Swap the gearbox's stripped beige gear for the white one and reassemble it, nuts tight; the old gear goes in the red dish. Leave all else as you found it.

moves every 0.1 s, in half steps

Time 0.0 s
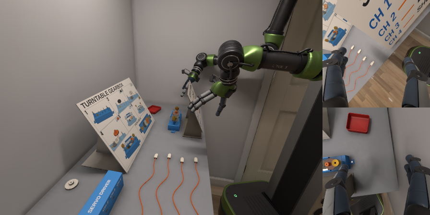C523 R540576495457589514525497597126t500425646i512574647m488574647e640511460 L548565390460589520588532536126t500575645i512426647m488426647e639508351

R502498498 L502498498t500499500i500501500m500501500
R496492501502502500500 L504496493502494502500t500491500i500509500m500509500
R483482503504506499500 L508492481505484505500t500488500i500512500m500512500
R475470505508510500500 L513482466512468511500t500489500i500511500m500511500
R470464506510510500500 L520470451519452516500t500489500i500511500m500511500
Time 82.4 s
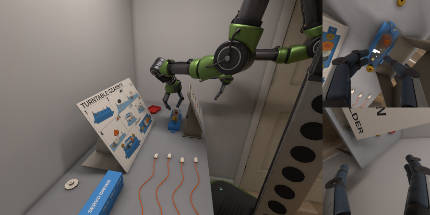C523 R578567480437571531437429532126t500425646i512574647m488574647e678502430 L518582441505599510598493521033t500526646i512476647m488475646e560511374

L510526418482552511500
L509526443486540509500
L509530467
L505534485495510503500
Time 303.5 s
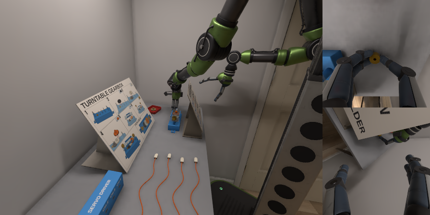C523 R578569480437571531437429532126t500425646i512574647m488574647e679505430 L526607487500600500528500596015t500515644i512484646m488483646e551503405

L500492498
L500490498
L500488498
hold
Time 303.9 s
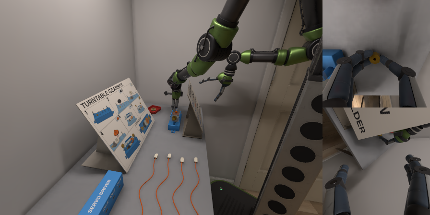C523 R578569480437571531437429532126t500425646i512574647m488574647e679505430 L526606487500600500528500596014t500515644i512484646m488483646e552504403

hold
hold
hold
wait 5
L501482496498500500500
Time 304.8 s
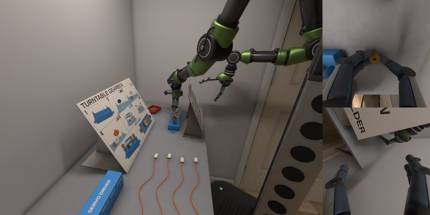C523 R578569480437571531437429532126t500425646i512574647m488574647e679505430 L526606487500600500528500596014t500515644i512484646m488483646e552504403

L498464491498498498500
L496442479496490497500
L495432462497480495500
L498426449499468496500
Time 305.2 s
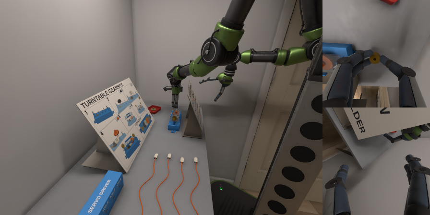C523 R578569480437571531437429532126t500425646i512574647m488574647e679505430 L526596483502600499521501598014t500515644i512484646m488483646e555508396

L500430437503458496500
L504440429504452499500
L504454427504450501500
L504472429502454502500
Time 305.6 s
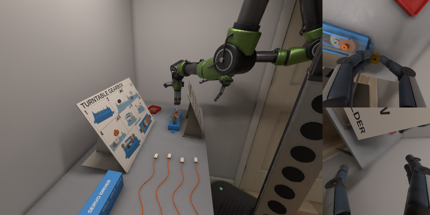C523 R578569480436571531437429532126t500425646i512574647m488574647e679505430 L526587474503600501498499600014t500515644i512484646m488483646e562513380

L501486435499462504500t500490497i500510497m500512496
L500498449497474505500
L499506463497484505500
L500510480
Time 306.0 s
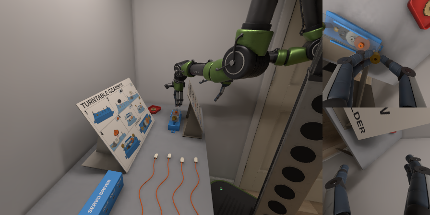C523 R578569480437571531437429532126t500425646i512574647m488574647e678505430 L526586464500600501479499598014t500516645i512485646m488484646e567514370

L500512490498498502500
L501508496
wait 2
L500500500
hold
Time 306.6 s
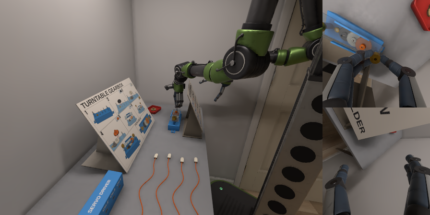C523 R578569480437571531437429532126t500425646i512574647m488574647e678505430 L526588463500600500479500598014t500516645i512485646m488484646e567514370

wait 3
L501498496
L501500496
hold
L502502498
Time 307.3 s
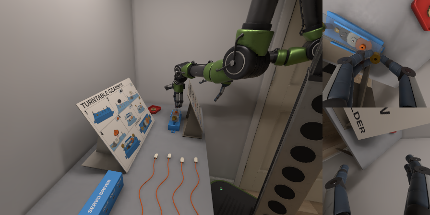C523 R578569480437571531437429532126t500425646i512574647m488574647e678505430 L526588463500600500479500598014t500516645i512485646m488484646e567514370

L502502498500504500500
L502504500500514500500
L500504500500526500500
L500504500500534500500
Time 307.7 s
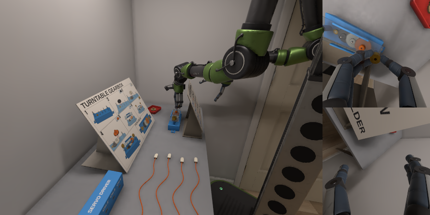C523 R578569480437571531437429532126t500425646i512574647m488574647e678505430 L526589463500600500485500599014t500516645i512485646m488484646e566514370

L500504498500538500500
L502502498500538500500
L502504498500538498500
L502504498500538498500
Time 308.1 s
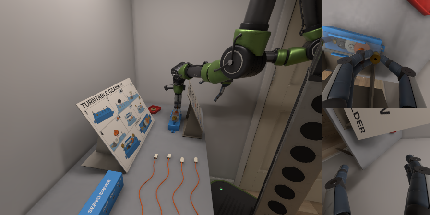C523 R578569480437571531437429532126t500425646i512574647m488574647e678505430 L526590463500600500507500600014t500516645i512485646m488484646e565514372

L500504498500538498500
L500502498502540500500
L500502498500540500500
L502504498500540500500
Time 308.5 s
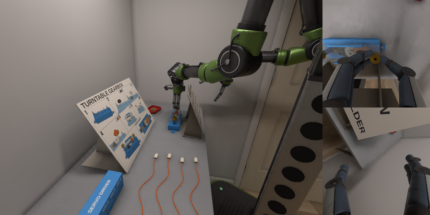C523 R578569480437571531437429532126t500425646i512574647m488574647e678505430 L526591463500600500530500595014t500516645i512485646m488484646e564513374

L502502500500538500500i500508497m500509496
L502502498500526500500
L502500498500514500500
hold
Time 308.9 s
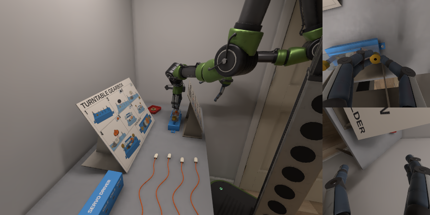C523 R578569480437571531436429532126t500425646i512574647m488574647e678505430 L526591463500600500546500589014t500516645i512485646m488484646e562513377

hold
hold
L502500498500540500500t500487495i500510497m500511497
L502500498500580500500i500510496
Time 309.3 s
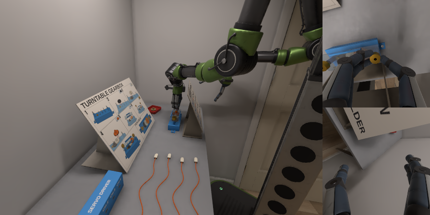C523 R578569480437571531437429532126t500425646i512574647m488574647e678505430 L526591463500600500550500586014t500516645i512485646m488484646e562513377

L503500496500612500500m500511496
L503500496500620498500
L503500496500622498500
L503500496500622498500
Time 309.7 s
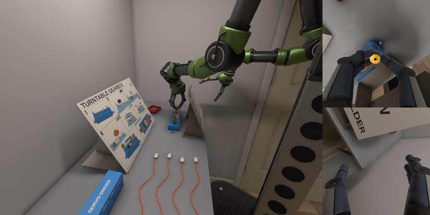C523 R578569480437571531437429532126t500425646i512574647m488574647e678505430 L526591463500600500593500536014t500516645i512485646m488485646e555510387

L503500496500624500500
L503500496498624500500
L501500496498622500500
L501500496498616500500
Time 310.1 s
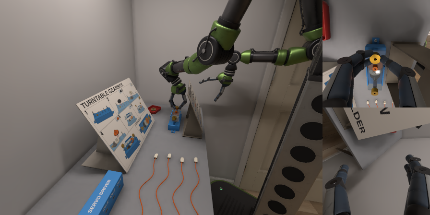C523 R578569480437571531437429532126t500425646i512574647m488574647e678505430 L526591462500600500594500465014t500516645i512485646m488484646e550506398

L501500496498582500500
hold
hold
L502498498500502500500
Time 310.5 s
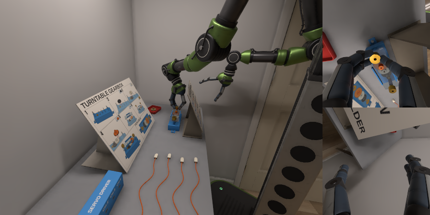C523 R578569480437571531437429532126t500425646i512574647m488574647e679505430 L526591462500600500575500434014t500516645i512485646m488484646e550504402

hold
hold
L502498498500498500500t500490496i500508497m500508497
L502498498500488500500t500497499i500503499m500503499
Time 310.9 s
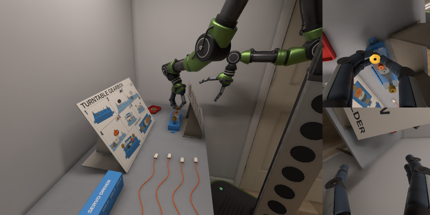C523 R578569480437571531437429532126t500425646i512574647m488574647e679505430 L526591462500600499575500434014t500516645i512485646m488484646e550504402

L502498498500448500500t500501500i500499500m500499500
L502498500502406500500t500502500i500498500m500498500
L502498500502374500500t500503500i500497500m500497500
L500498500500362500500t500504500i500495500m500497500
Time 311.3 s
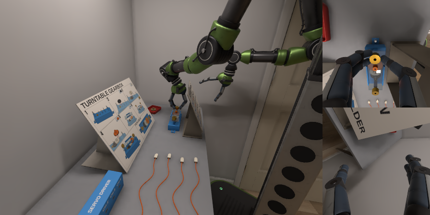C523 R578569480437571531437429532126t500425646i512574647m488574647e679505430 L527591463500600500598500481020t500519645i512482646m488481646e551506397

L500498498500358500500t500506500i500494500m500496500
L500498500502358500500m500498500
L500498500502358500500t500503500
L500498502502358500500
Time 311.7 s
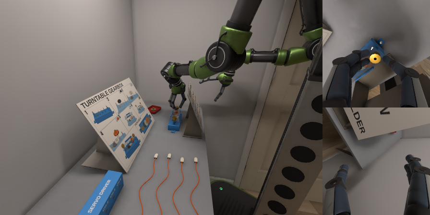C523 R578569480437571531437429532126t500425646i512574647m488574647e679505430 L526591463500600498580501560029t500524645i512477646m488478646e556511385

L498498500502358500500
L498498500504360501500
L498498500504368503500
L498498500504380503500
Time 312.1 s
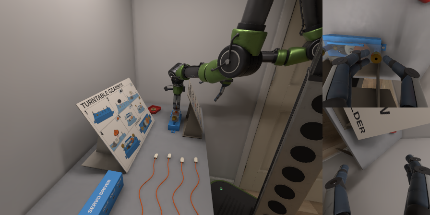C523 R578569480437571531437429532126t500425646i512574647m488574647e678505430 L526591463501600498513502599029t500524645i512477646m488478646e564513374

L500498502504404503500
L500498502504442503500
hold
hold
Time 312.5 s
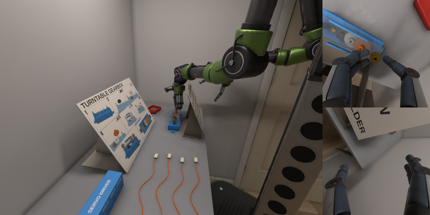C523 R578569480437571531437429532126t500425646i512574647m488574647e678505430 L526591463500600500479500598029t500524645i512477646m488478646e566514371

L500500498500498500500
hold
hold
hold
Lt500493500i500506500m500505500
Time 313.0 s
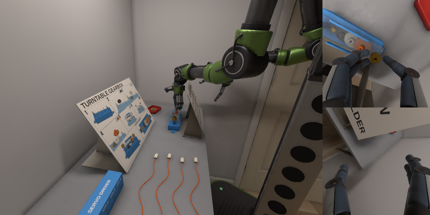C523 R578569480437571531437429532126t500425646i512574647m488574647e678505430 L526591463500600500478500598029t500524645i512477646m488478646e566514371

Lt500490500i500510500
Lt500496500
Lt500495500i500504500m500505500
Lt500501500i500499500m500505500
Lt500495498i500503499m500503499
Lt500491496i500508497m500505497
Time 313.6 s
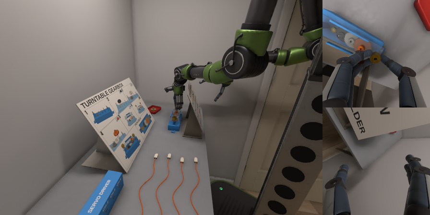C523 R578569480437571531437429532126t500425646i512574647m488574647e678505430 L526591463500600500478500598016t500517645i512484646m488484646e566514371

Lt500489496i500509497m500506497
L502498498500516500500
L502498498500548500500
L502498498500582500500
L502498498502604500500
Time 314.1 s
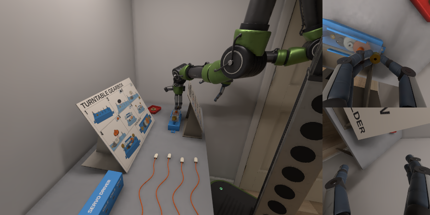C523 R578569480437571531437429532126t500425646i512574647m488574647e678505430 L526591463500600499500501600014t500516645i512485646m488484646e565514372

L504498499502616500500t500489496i500509497m500507498
L505498497502620500500t500487495i500510496m500508497
L503498496500622498500t500489496i500509497m500507498
L503498496500622498500t500491496i500508497m500506498
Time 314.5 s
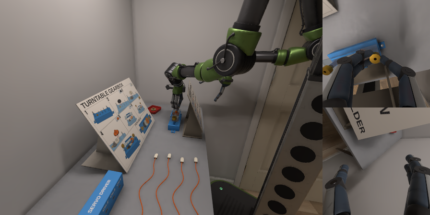C523 R578569480437571531437429532126t500425646i512574647m488574647e678505430 L526591463499600500563500577014t500516645i512485646m488485646e560513379

L503498496500622498500
L503498496500622500500t500489496i500509497m500507498
L503498496500622500500t500491497i500508497m500506498
L501498496498622500500t500490497i500509497
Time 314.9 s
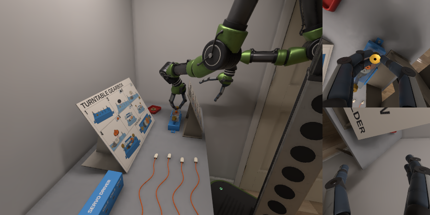C523 R578569480437571531437429532126t500425646i512574647m488574647e679505430 L526591463499600500597500525014t500516645i512484646m488484646e554509390

L501498496498622500500
L501498496498622500500
L501498496498612500500t500491496i500508497
L500496498498578498500t500491497
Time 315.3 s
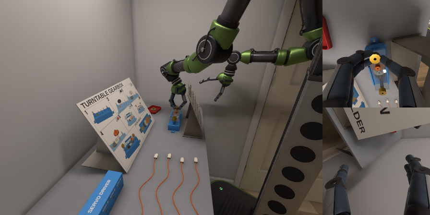C523 R578569480437571531437429532126t500425646i512574647m488574647e679505430 L526591462500600500585501448014t500515645i512484646m488484646e550505400

Lt500491496i500509497
L502498498t500491497
hold
hold
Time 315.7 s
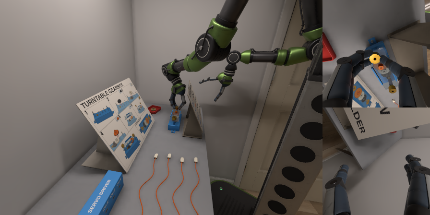C523 R578569480437571531436429532126t500425646i512574647m488574647e679505430 L526591462501600500575499434014t500515645i512484646m488484646e550504402

L502498498500498500500t500494498i500506498m500504499
L502498498500488500500t500498500i500502500m500501500
L502498500500450500500t500501500i500499500m500499500
L502498500500406502500t500502500i500498500m500498500
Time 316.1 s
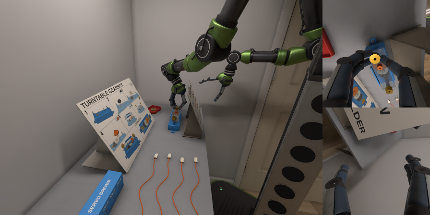C523 R578569480437571531437429532126t500425646i512574647m488574647e679505430 L527591462500600500584500446017t500517645i512483647m488482647e550504402

L502498500500374502500t500503500i500496500m500497500
L500498500502362500500t500505500i500495500m500496500
L500500500502360498500t500506500i500495500m500496500
L500500500502358498500t500504500i500497500
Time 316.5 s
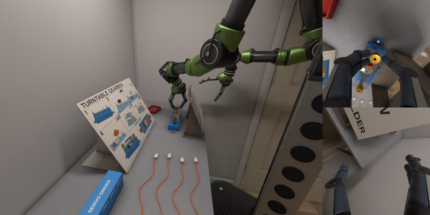C523 R578569480437571531437429532126t500425646i512574647m488574647e679505430 L526591463500600499598500522027t500522645i512478647m488478647e553509391

L500500500502358500500m500499500
L500498500502358500500
L500498500502358500500
L500498500502360500500
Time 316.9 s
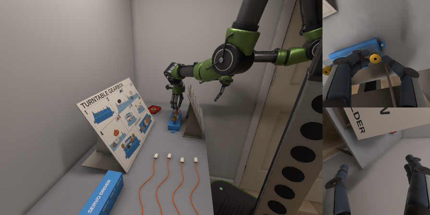C523 R578569480437571531437429532126t500425646i512574647m488574647e678505430 L526591463501600499558501582029t500523645i512478647m488478647e560513379

L498498500502370502500
L498498498502380502500
L498498500504404503500
L500498500504440503500
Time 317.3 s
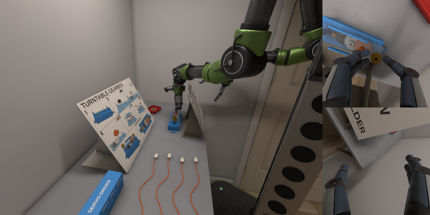C523 R578569480437571531437429532126t500425646i512574647m488574647e678505430 L526591463501600499484501599029t500523645i512478647m488478647e566514372

hold
hold
hold
hold
Lt500495500i500505500m500505500
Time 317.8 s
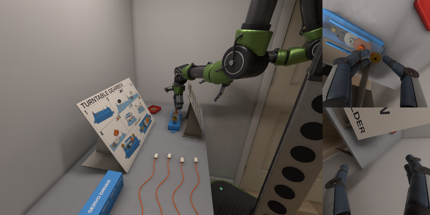C523 R578569480437571531437429532126t500425646i512574647m488574647e678505430 L526591463500600500478500598028t500523645i512478647m488478647e566514371

hold
Lt500495500i500505500m500505500
Lt500495500i500505500m500505500
Lt500495500i500505500m500505500
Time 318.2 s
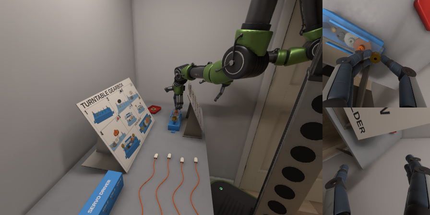C523 R578569480437571531437429532126t500425646i512574647m488574647e678505430 L526591463500600500478500598018t500518646i512482647m488483647e566514371

Lt500496499i500504499m500503499
Lt500492496i500507497m500506497
Lt500488494i500509496m500509496
L502500500500516500500m500508497
L502498498500548500500t500488495i500510496m500509497
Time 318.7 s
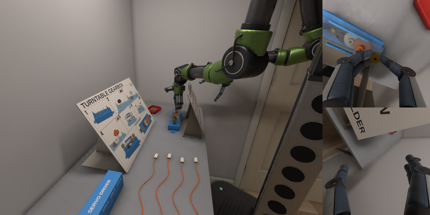C523 R578569480437571531437429532126t500425646i512574647m488574647e678505430 L526591463500600500482500598014t500516644i512484646m488485646e566514371

L502498498500582500500i500510497
L503498496500604500500
L502498498502616500500t500487495
L502498498502620498500t500486495i500511496m500510497
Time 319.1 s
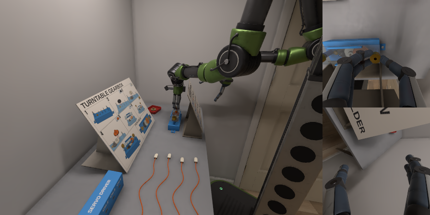C523 R578569480437571531437429532126t500425646i512574647m488574647e678505430 L526591463499600499541501591014t500516644i512484646m488485646e563513375

L502498498502622498500
L503498496500622498500
L503498496500622500500
L503498496500622500500
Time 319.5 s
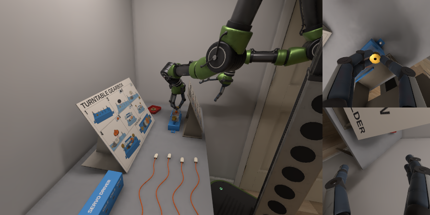C523 R578569480437571531437429532126t500425646i512574647m488574647e678505430 L526591463500600500587500550013t500516645i512484646m488485646e557511384

L503498496500622500500t500491497i500508497m500506498
L501498496498622500500t500490496i500509497m500508497
L501498496498622500500t500488495i500511496m500509496
L500498498498622500500t500487495i500512496m500511496
